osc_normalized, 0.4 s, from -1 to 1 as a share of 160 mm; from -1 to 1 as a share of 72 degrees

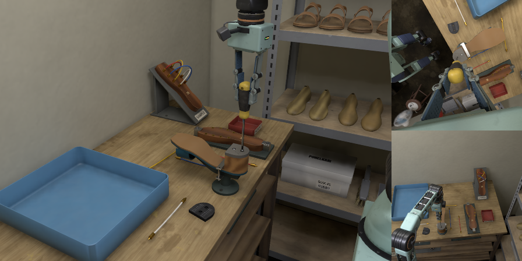R 431 -169 315, 0 0 -100, 97 -23 0, 31. Base. Camera 127 677 657, 42 -79 -45, -88 -47 0

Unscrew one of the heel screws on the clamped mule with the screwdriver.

[-0.001, -0.009, 0.002, 0.002, 0.003, 0.702, 0.69, 0.000, 0.000, 0.000]
